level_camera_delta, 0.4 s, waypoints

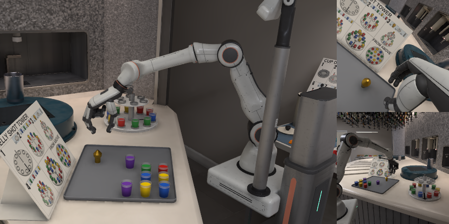R -259 595 1438, 0 100 1, -99 0 -13, 44, tips 21 34 176, 34 99 178, 9 99 178, -14 57 94, -30 55 85. Camera 719, 2 33 94, 100 -6 0

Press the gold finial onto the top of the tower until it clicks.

R501532416499492500499t500500500i500499500m500500500r500500500l500500500
